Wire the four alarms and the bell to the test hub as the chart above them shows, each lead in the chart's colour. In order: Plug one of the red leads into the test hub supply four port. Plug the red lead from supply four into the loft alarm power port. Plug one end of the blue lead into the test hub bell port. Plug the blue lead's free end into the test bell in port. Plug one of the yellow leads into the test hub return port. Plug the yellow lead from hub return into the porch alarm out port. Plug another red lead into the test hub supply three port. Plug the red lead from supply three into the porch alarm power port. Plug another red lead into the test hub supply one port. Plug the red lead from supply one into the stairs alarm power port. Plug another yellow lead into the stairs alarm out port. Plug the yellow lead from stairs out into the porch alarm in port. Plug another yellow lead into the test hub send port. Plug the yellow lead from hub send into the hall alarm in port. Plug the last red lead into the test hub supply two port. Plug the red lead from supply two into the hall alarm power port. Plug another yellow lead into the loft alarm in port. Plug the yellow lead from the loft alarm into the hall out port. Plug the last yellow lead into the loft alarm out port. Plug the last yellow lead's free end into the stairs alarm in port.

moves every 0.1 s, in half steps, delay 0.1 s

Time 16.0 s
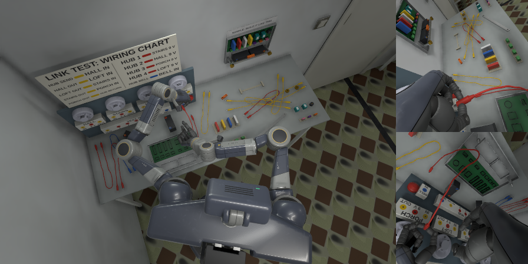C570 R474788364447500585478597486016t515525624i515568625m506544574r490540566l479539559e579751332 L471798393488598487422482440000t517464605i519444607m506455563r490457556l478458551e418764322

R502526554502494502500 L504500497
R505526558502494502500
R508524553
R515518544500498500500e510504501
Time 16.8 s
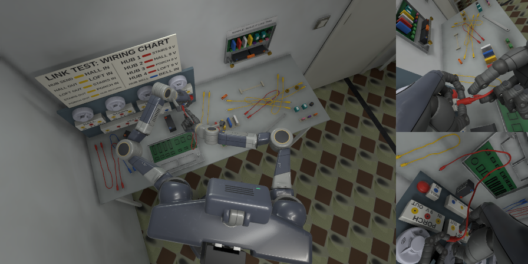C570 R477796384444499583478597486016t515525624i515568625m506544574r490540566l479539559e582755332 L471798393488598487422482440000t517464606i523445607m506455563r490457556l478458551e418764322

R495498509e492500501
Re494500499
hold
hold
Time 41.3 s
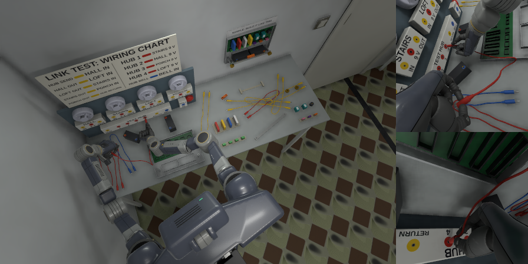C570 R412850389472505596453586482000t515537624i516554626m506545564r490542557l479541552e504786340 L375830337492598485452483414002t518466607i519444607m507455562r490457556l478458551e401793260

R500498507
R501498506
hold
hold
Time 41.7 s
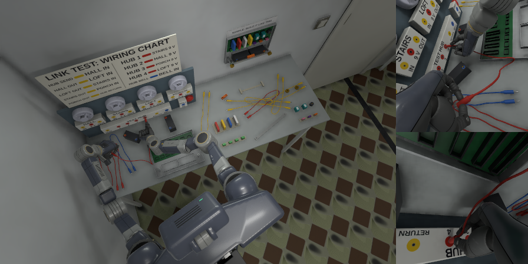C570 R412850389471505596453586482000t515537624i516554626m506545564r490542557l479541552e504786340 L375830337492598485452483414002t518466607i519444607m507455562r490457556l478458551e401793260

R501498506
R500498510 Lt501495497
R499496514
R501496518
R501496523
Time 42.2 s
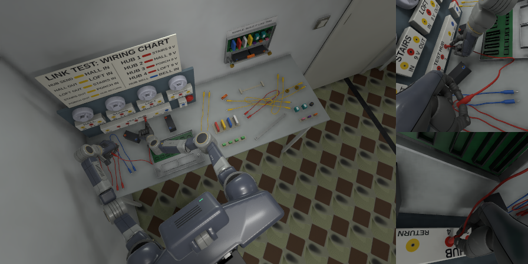C570 R411850390471505596453586481000t515537624i516554626m506545564r490542557l479541552e503786339 L375830336492598485452483414002t518465606i519444607m507455562r490457556l478458551e401793260

R500496527
R501496526
R504494528503502500500
hold
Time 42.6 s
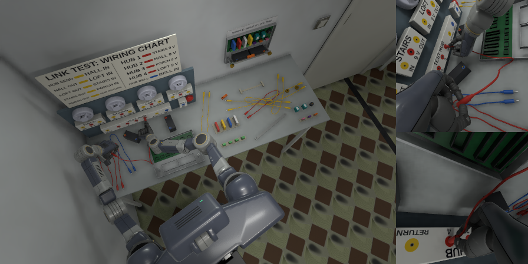C570 R410850391471505595453586481000t514537624i516554626m506545564r490542557l479541552e502786339 L375830336492598485452483414002t518465606i519444607m507455562r490457556l478458551e401793260

hold
hold
R503496520
hold
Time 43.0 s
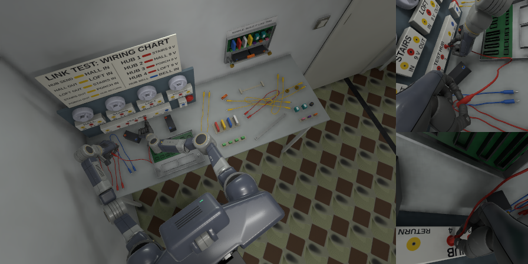C570 R410850392471505596453586481000t514536624i516553626m506545564r490542557l479541552e502786339 L375830336492598485452483414002t518465606i519444607m507455562r490457556l478458551e401792260

hold
R503496510
R504496501m500500501
R504498498
R505498496e496494502
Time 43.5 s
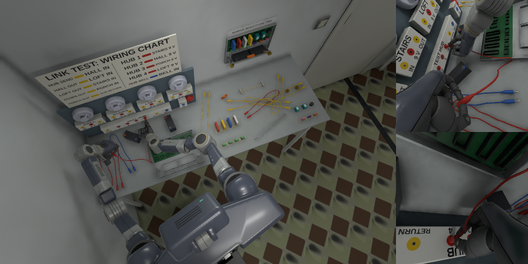C570 R411850392471505596453586482000t514536625i516553626m506545564r490542557l479541552e502786339 L375830337492598485452483414002t518465606i519444607m507455562r490457556l478458551e401793260

hold
hold
hold
Rt502509497i502491497m500500499r499501499
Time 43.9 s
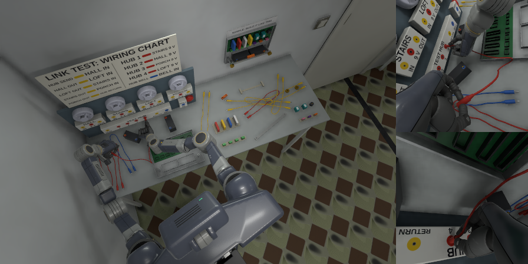C570 R411850392472504596453587482000t514537624i516553626m506545565r490542557l479541552e502785339 L375830337492598484452483414002t518465606i519444607m507455562r490457556l478458551e401793260

hold
hold
R504498495
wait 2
Ri501491497l500501500
Rt501504498i500496498m500499502r500499501l500500501
Rt501495500i499507500m500499507r500498506l501499504
Rt500489500i498514499m500499508r501496506l501498507
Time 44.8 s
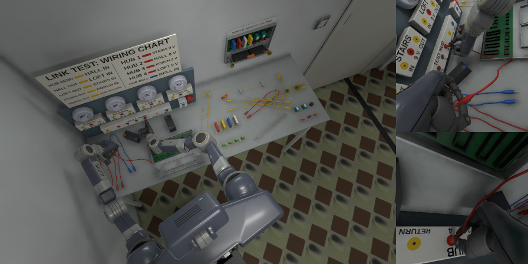C570 R411850391472504596453587482000t515536624i517554626m506544565r490542558l478541552e502785339 L375830337492598485452483414002t518465606i519444607m507455562r490457556l478458551e401793260

Rt500489500i498515499m500500505r500499507
Rt500492500i499510500m500500502l500499504
R503498500t500497500m500500502r500500502
Rr500500501
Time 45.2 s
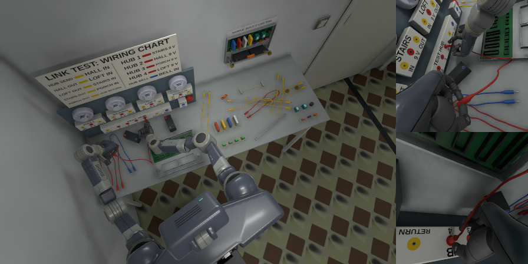C570 R411850391472504596453587482016t515525624i515569625m506544572r490540565l479539560e502785339 L375830337492598485452483414002t518465606i519444607m507455562r490457556l478458551e401793260

Ri500499500m500500502
R504496491
R505494479
R507488466
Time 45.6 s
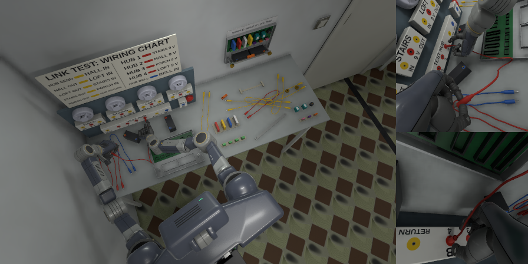C570 R411849390472504596453587482016t515525624i515569626m506543574r490540566l479539560e503785340 L375830337492598485452483414002t518465606i519444607m507455562r490457556l478458551e401793260

R509480454
R510464448
R510448448
R509436450500498500500
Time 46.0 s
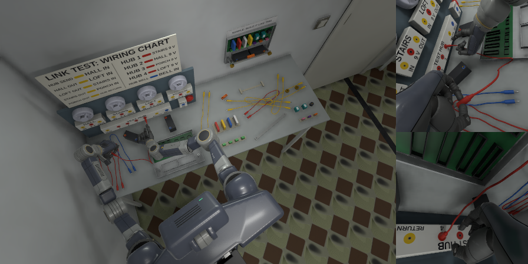C570 R413842379471504596453586482016t515525624i515569625m506543574r490540566l479539560e507782343 L375830337492598485452483414002t518465606i519444607m507455562r490457556l478458551e401793260

R509430450501496498500
R509434450505484496500e518460520
R508442451508470496500
R511452454510454493500
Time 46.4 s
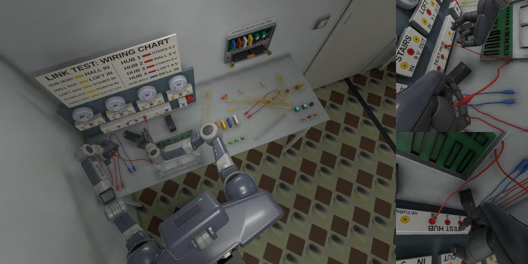C570 R414828368459502591458588479016t515525624i515568625m506543574r490540566l479539560e512774348 L375830337492598485452483414002t518465606i519444607m507455562r490457556l478458551e401793260

R511458454513444492500
R509460454514440491500
R507460456514438491500
R506460455514436491500
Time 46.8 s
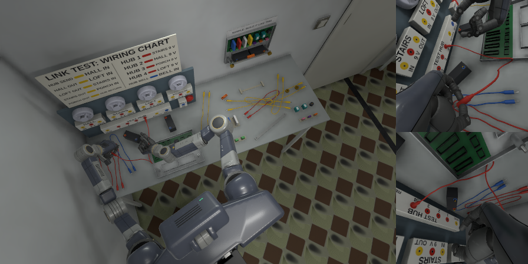C570 R414820358428499569473592473016t515525624i515568625m506543574r490540566l479539560e521765352 L375830337492598484452483414002t518465606i519444607m507455562r490457556l478458551e401793260

R504462454513438489500
R500468448511446491500
R494476436509458494500 L501498498
R484490419505474496500 L496496509500498500500
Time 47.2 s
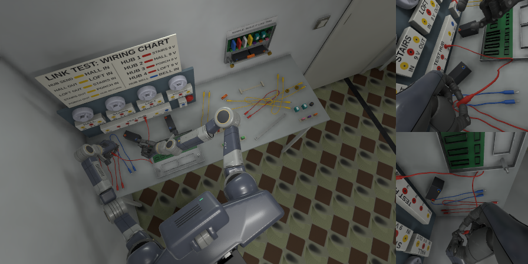C570 R414812344404500529492596474016t515525624i515568625m506543574r490540566l479539560e525744352 L375830337492598484452482414002t518465606i519444607m507455562r490457556l478458551e401793260

R480502409501488498500 L491492523500496500500
R479504410 L485490541500492500500
R482502420 L483488554502488501500
R487500439 L497484538502486501500t500494497i501506496
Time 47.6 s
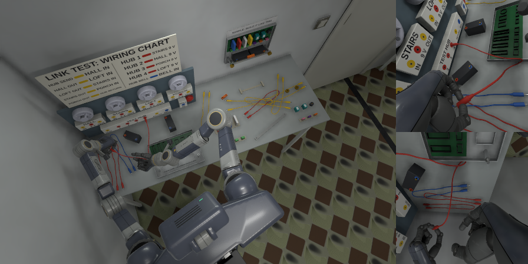C570 R409813324403501524494596474016t515525624i515568625m506543574r490540566l479539560e515747351 L371829346493598484457483411002t518465606i519444607m507455562r490457556l478458551e402782268

R494500461 L518482513502486501500t501492497i502508496
R498498479 L535486483502488501500t500493497i501507496
L548488461500488500500t500495498i501505497
L546490457500490500500i501506497
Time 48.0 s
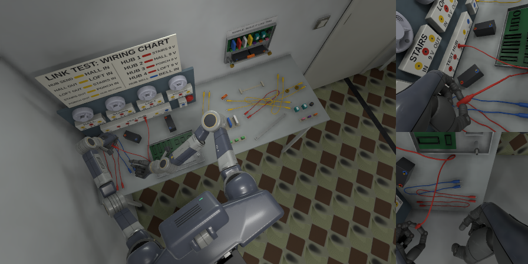C570 R408813319403500524494596474016t515525624i515568625m506543574r490540566l479539560e512748350 L378826344494599484467483407001t518465606i519444607m507455562r490457556l478458551e403791263

L535492469500494500500t501493497i502507496
L520496482498496499500t501492496i502508495
L509498491498498499500t501491495i501509494
Lt501492496i501508495
